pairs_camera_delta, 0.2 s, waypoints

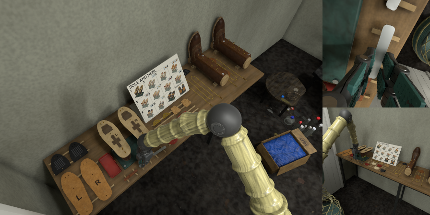R -104 321 1278, -11 63 77, 69 61 -40, 15. Base. Camera 1299, -3 -54 -84

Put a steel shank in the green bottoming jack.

position x=-3 y=-22 z=-30 rotation rx=-0.3 ry=-4.8 rz=-7.6 grip=-3 | base forward=+0 left=+0 turn_left=+0.0
